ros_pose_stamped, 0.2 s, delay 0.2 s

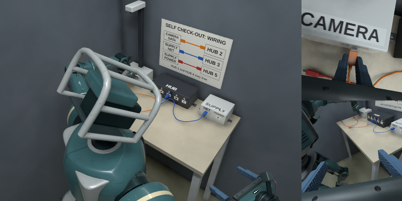R 338 -226 1126, -3 92 -38, 100 6 5, 110. L 435 675 914, 39 17 -90, 41 -91 1, 17. Base. Camera -104 -486 1808, 39 67 -64, 87 -49 3
right_pose: {position: {x: 0.3379, y: -0.2262, z: 1.1263}, orientation: {x: -0.560, y: -0.613, z: -0.397, w: 0.391}}
right_gripper: {position: 0.1100}
left_pose: {position: {x: 0.4349, y: 0.6750, z: 0.9144}, orientation: {x: -0.954, y: -0.206, z: -0.216, w: 0.043}}
left_gripper: {position: 0.0169}
base: {forward: 0.0000, left: 0.0000, turn_left: 0.000}

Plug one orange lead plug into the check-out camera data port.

right_pose: {position: {x: 0.3383, y: -0.2260, z: 1.1262}, orientation: {x: -0.561, y: -0.613, z: -0.396, w: 0.391}}
left_pose: {position: {x: 0.4462, y: 0.6794, z: 0.9136}, orientation: {x: -0.953, y: -0.205, z: -0.217, w: 0.043}}
left_gripper: {position: 0.0000}
